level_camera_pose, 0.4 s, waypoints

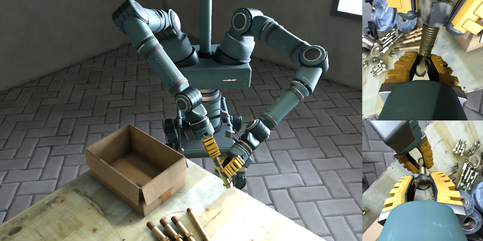R 85 741 885, 39 87 -31, 17 -40 -90, 28. L 120 813 862, -68 41 -62, -43 47 78, 16. Camera 933, -2 57 82, 100 3 0
R521685471539587469517460410028 L530703466432541438457547578016

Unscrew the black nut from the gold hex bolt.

R521685471539587469581452468024 L530703466432541438457547577007
